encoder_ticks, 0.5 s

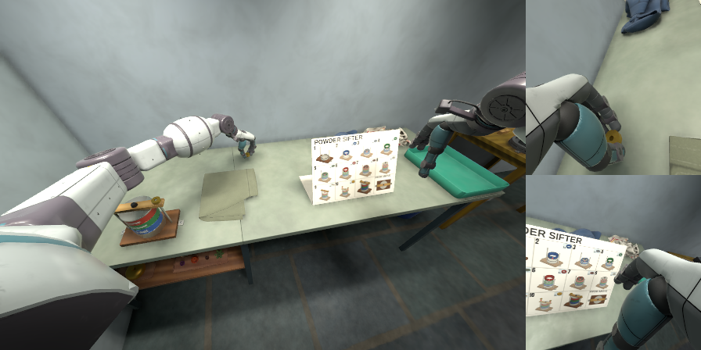R joints 86 49 -51 110 -128 90 -132, 752 -226 339, 0 0 -100, 100 0 0, 119, tips 21 -14 152, 30 130 154, 6 130 155. L joints 75 51 -58 68 76 -48 -13, 865 443 58, 1 0 -100, -93 37 0, 20, tips 22 -36 153, 30 -75 154, 5 -77 154. Torso joints 500. Base. Head 25 45. Camera 178 34 671, 65 30 -70, 42 -91 0
3027,2606,1463,3300,593,3067,543,119,21,-14,152,30,130,154,6,130,155,2896,2627,1392,2824,2917,1500,1899,20,22,-36,153,30,-75,154,5,-77,154,500,0,0,2048,2328,2555

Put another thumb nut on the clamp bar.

3027,2606,1463,3300,593,3067,543,119,21,-14,152,30,130,154,6,130,155,2832,2814,1400,3073,2848,1513,2138,5,22,-46,150,29,-68,152,6,-73,153,500,0,0,2048,2327,2555
